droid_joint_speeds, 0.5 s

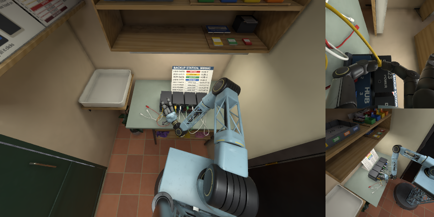R joints 2 86 24 118 -46 -90 -31, 589 391 105, 64 77 4, 2 -7 100, 3, tips 0 -16 156, 30 126 155, 0 11 159, -30 126 155. Torso joints 700. Base. Camera 8 223 999, 53 16 -83, 28 -96 0

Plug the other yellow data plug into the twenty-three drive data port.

[0.00, 0.01, 0.00, -0.02, -0.01, 0.00, 0.02, 1.00, 0.000, 0.000, 0.000, 0.000, 0.000, 0.000, 0.000, 0.000, 0.000, 0.000, 0.000, 0.000, 0.000, 0.000, 0.000, 0.000]
